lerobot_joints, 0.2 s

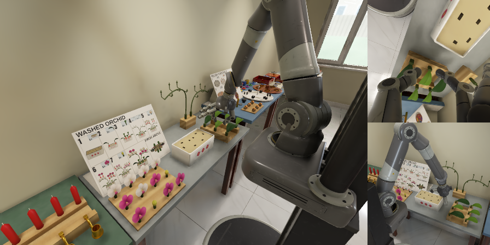R joints 24 23 -9 130 13 16 -79, 458 -246 150, 21 -12 -97, 88 46 13, 34, tips 0 -30 176, 30 125 157, 0 27 178, -30 125 157. Torso joints 753. Base. Camera 24 621 642, 56 -67 -48, -76 -65 3
{"j1.pos": 23.7, "j2.pos": 22.7, "j3.pos": -9.1, "j4.pos": 130.1, "j5.pos": 12.7, "j6.pos": 16.0, "j7.pos": -78.6, "grip.pos": 22, "thumb_x.pos": 0.0, "thumb_y.pos": -29.9, "thumb_z.pos": 176.3, "index_x.pos": 30.3, "index_y.pos": 124.8, "index_z.pos": 156.7, "middle_x.pos": 0.0, "middle_y.pos": 27.4, "middle_z.pos": 178.2, "ring_x.pos": -30.3, "ring_y.pos": 124.8, "ring_z.pos": 156.7, "t1.pos": 752.5, "forward.pos": 0.0, "left.pos": 0.0, "turn_left.pos": 0.0}

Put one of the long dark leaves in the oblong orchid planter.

{"j1.pos": 24.8, "j2.pos": 27.2, "j3.pos": -10.4, "j4.pos": 132.9, "j5.pos": 21.0, "j6.pos": 3.4, "j7.pos": -69.0, "grip.pos": 22, "thumb_x.pos": 0.0, "thumb_y.pos": -29.8, "thumb_z.pos": 176.4, "index_x.pos": 30.3, "index_y.pos": 124.6, "index_z.pos": 157.1, "middle_x.pos": 0.0, "middle_y.pos": 27.8, "middle_z.pos": 178.2, "ring_x.pos": -30.3, "ring_y.pos": 124.6, "ring_z.pos": 157.1, "t1.pos": 752.6, "forward.pos": 0.0, "left.pos": 0.0, "turn_left.pos": 0.0}
